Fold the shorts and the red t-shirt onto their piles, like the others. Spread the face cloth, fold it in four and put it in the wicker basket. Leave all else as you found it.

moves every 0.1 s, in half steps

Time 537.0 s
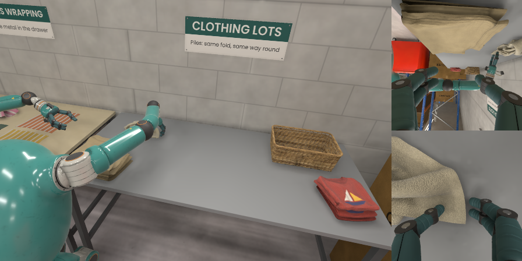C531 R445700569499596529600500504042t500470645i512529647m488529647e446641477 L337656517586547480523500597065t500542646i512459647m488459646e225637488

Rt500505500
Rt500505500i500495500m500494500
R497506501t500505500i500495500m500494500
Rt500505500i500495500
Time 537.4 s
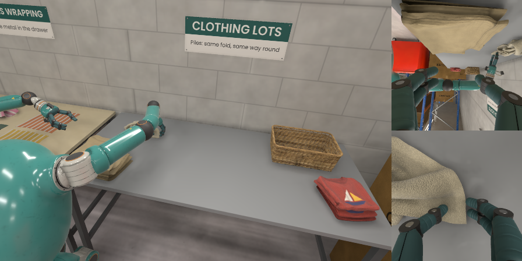C531 R445700569499596529600500504031t500476645i512523646m488526647e446641477 L337656517586547480523500597065t500542646i512459647m488459646e225637488

Rt500505500i500495500m500494500
Rt500505500i500495500
Rt500505500i500495500m500495500
Rt500505500i500495500m500495500
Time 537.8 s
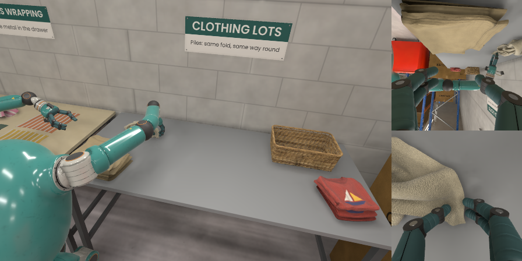C531 R445700569499596529600500505021t500482645i512518647m488522647e445641477 L337656517586547480523500597065t500542646i512459647m488459646e225637488

Rt500505500i500495500m500495500
Rt500505500i500495500m500495500
Rt500505500i500495500m500495500
R500506500500500500500t500505500i500495500m500495500
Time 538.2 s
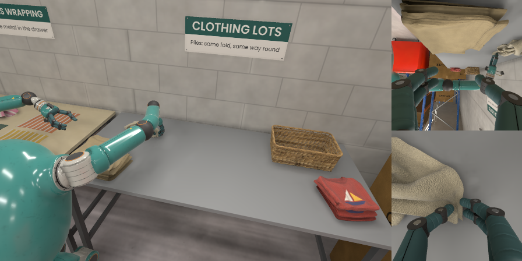C531 R445700569499596529600500505011t500487646i512513647m488518647e445641477 L337656517586547480523500597065t500542646i512459647m488459646e225637488

Rt500505500i500495500m500495500
Rt500505500i500494500m500495500
Rt500506500i500494500m500495500
R498508499t500506500i500494500m500495500
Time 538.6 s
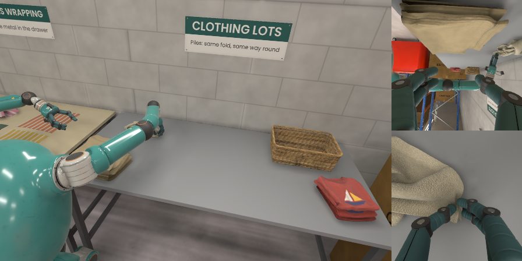C531 R445700569499596529600499505003t500491646i512507647m488515647e446641477 L337656517586547480523500597065t500542646i512459647m488459646e225637488

Rt500507499i500494499m500494500
R498506499i500494499
Rm500494500
Rt500504499m500493499
Rm500493499
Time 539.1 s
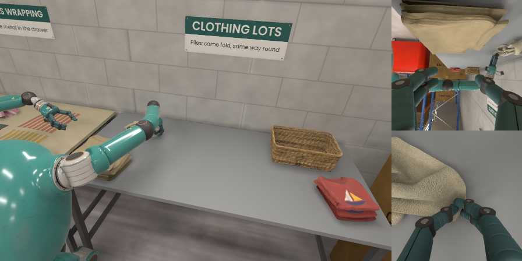C531 R445700569499596529600499504000t500495647i512503647m488513648e446640477 L337656517586547480523500597065t500542646i512459647m488459646e225637488

Rm500492499
Rm500492499
hold
Rm500491498
Rt500508497i500495498m500492497
R498506499t500518491i500487494m500485494
Rt500526484i500480489m500478489
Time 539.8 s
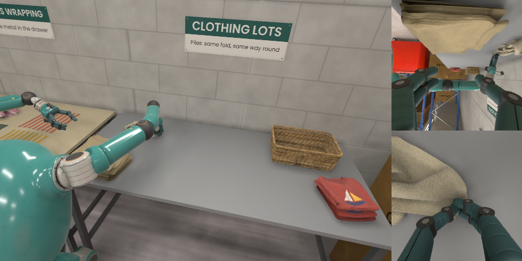C531 R445700569499596529600500505000t500497646i512500647m488511648e446640477 L337656517586547480523500597065t500542646i512459647m488459646e225637488

Rt500528481i500479487m500476487
Ri500480488
R497506501t500525484i500481489m500477488
Rt500516489i500485492m500488494
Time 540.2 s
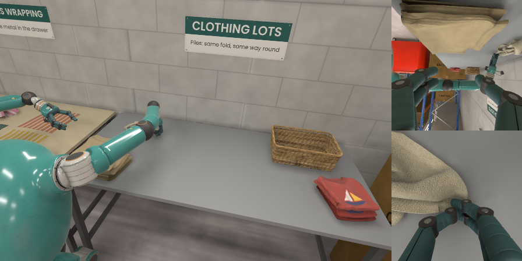C531 R445700569499596529600500505000t500504642i512498645m488500643e446641477 L337656517586547480523500597065t500542646i512459647m488459646e225637488

R500504500t500513492i500488494m500492496
Rt500515490i500486492m500490495
R500504500t500517488i500484491m500488494
R499506502t500519487i500483490m500487493
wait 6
R502506501
hold
hold
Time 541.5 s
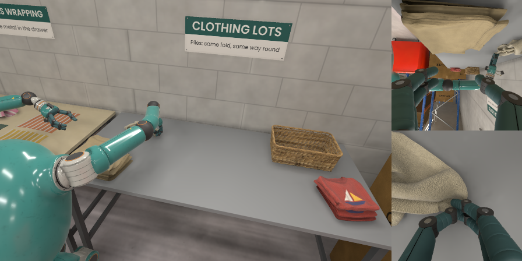C531 R445700569499596529600500505000t500504642i512498645m488500643e446641477 L337656517586547480523500597065t500542646i512459647m488459646e225637488

hold
R499490502
R497472501
R496450500t500516489i500485492m500489494
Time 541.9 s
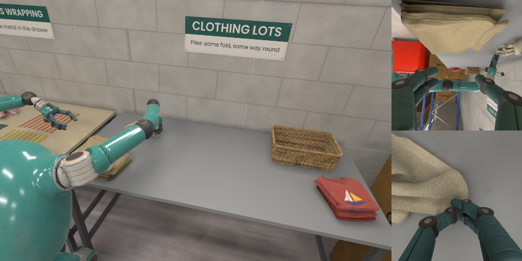C531 R444696569499596529600500505000t500504642i512498645m488500643e445639477 L337656517586547480523500597065t500542646i512459647m488459646e225637488

R495434498t500511494i500489495m500494497
R494428499i500490495
R494428499502498501500t500513492i500488494m500492496
R490428498503492497500t500516490i500485492m500489495
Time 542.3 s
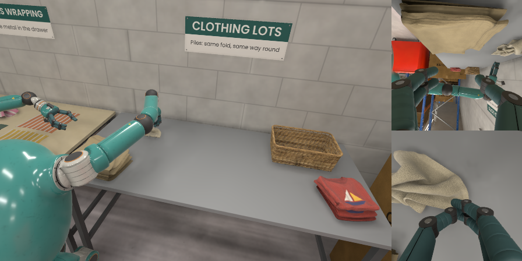C531 R443681569498595530600500506000t500504643i512498645m488501644e445632477 L337656517586547480523500597065t500542646i512459647m488459646e225637488

R489428495506484492500t500491503i500506502m500506503
R487430494509482491500
R487430494509482491500t500492502i500506501
R485428493507480490500t500493502i500505501m500506502
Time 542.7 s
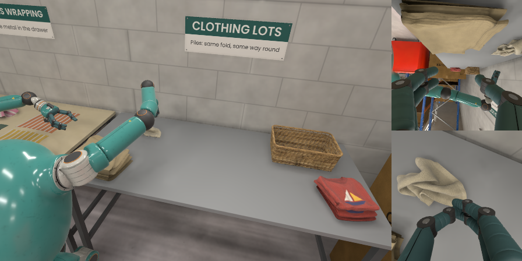C531 R440665567501593536598492519000t500501643i512500645m488501645e448625474 L337656517586547480523500597065t500542646i512459647m488459646e225637488

R485428493507482490500t500493502
R486430492509482491500t500494502i500504502m500505502
R484432491509482491500t500494502i500505502m500506502
R485432489509482491500t500494502
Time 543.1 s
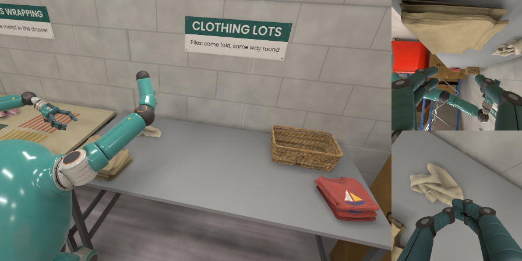C531 R437649565503591542593483532000t500501642i512500645m488501645e449618471 L337656517586547480523500597065t500542646i512459647m488459646e225637488

R484432491509480491500t500493501
R485432489507480490500
R485436489508482488500t500494501
R485438489507482484500
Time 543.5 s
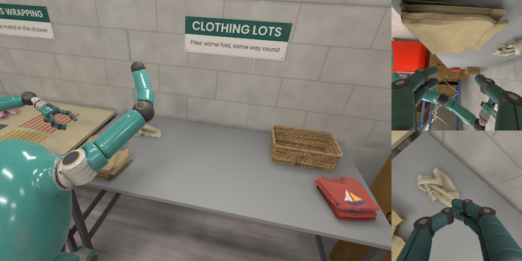C531 R433635563504588548586472543000t500500641i512499644m488501644e449611468 L337656517586547480523500597065t500542646i512459647m488459646e225637488

R485438489506480481500t500494502i500506503m500507503
R483436488507480479500i500507503m500508503
R486438487510480478500
R487440485510480478500t500493502
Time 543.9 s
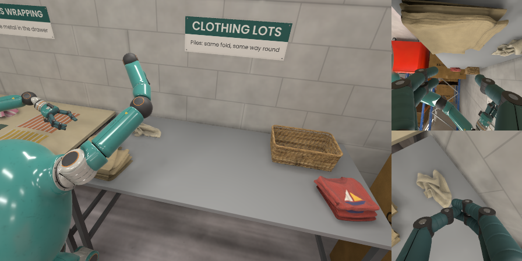C531 R430621560510583555572456553000t500499641i512499644m488501644e448605466 L337656517586547480523500597065t500542646i512459647m488459646e225637488

R488440483507480479500i500508503m500509503
R485440484507478479500t500493501
R485442484508478477500
R486444483508480477500t500493502
